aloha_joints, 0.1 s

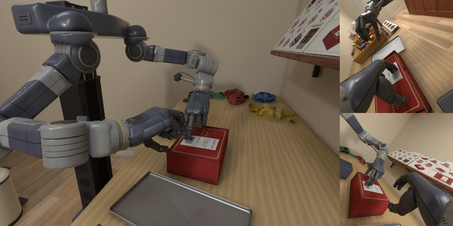R joints -74 -54 97 95 133 -70 -78, 411 -313 163, 43 56 -71, 43 57 71, 47, tips 15 16 124, 24 78 126, 6 78 125, -10 40 66, -22 39 60. L joints 11 82 -90 81 98 -59 -31, 428 -101 90, 1 5 -100, 11 99 5, 79, tips 15 0 124, 24 -94 125, 6 -93 125, -10 -40 66, -22 -39 60. Torso joints 531. Base. Camera 525 -714 378, -27 90 -34, 96 28 -1
[0.198, 1.424, -1.569, 1.417, 1.717, -1.027, -0.545, 0.82, 0.015, 0.000, 0.124, 0.024, -0.094, 0.125, 0.006, -0.093, 0.125, -0.010, -0.040, 0.066, -0.022, -0.039, 0.060, -1.297, -0.946, 1.694, 1.661, 2.315, -1.223, -1.362, 0.49, 0.015, 0.016, 0.124, 0.024, 0.078, 0.126, 0.006, 0.078, 0.125, -0.010, 0.040, 0.066, -0.022, 0.039, 0.060, 0.531, 0.000, 0.000, 0.000]

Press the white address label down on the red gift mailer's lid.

[0.199, 1.419, -1.586, 1.411, 1.719, -1.012, -0.553, 0.83, 0.015, 0.001, 0.124, 0.024, -0.094, 0.126, 0.006, -0.095, 0.125, -0.010, -0.040, 0.066, -0.021, -0.040, 0.060, -1.300, -0.945, 1.693, 1.656, 2.315, -1.224, -1.364, 0.49, 0.016, 0.016, 0.125, 0.024, 0.078, 0.125, 0.006, 0.078, 0.125, -0.010, 0.040, 0.066, -0.021, 0.039, 0.059, 0.531, 0.000, 0.000, 0.000]
